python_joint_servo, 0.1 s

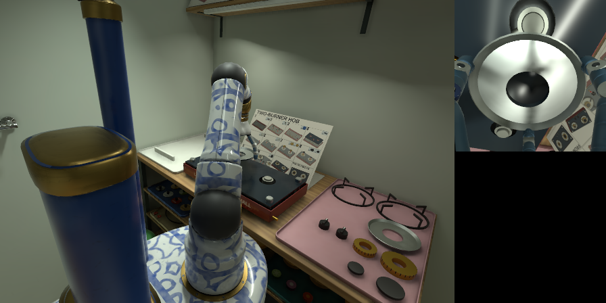R joints -41 37 -8 74 4 69 46, 502 321 133, 1 -1 -100, 97 -22 1, 139, tips 0 -81 146, 66 35 147, -67 36 147. Torso joints 479. Base. Camera -220 -291 527, 67 64 -38, 70 -71 4
arm.servo_j([-0.724, 0.649, -0.142, 1.292, 0.073, 1.207, 0.811])
arm.gripper.move(0.139)
arm.move_thumb(0.000, -0.081, 0.146)
arm.move_index(0.066, 0.035, 0.147)
arm.move_middle(-0.067, 0.036, 0.147)
torso.move(0.479)
base.move(0.000, 0.000, 0.000)

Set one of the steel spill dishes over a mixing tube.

arm.servo_j([-0.787, 0.719, -0.128, 1.163, 0.076, 1.259, 0.895])
arm.gripper.move(0.124)
arm.move_thumb(0.000, -0.066, 0.150)
arm.move_index(0.044, 0.022, 0.151)
arm.move_middle(-0.047, 0.023, 0.151)
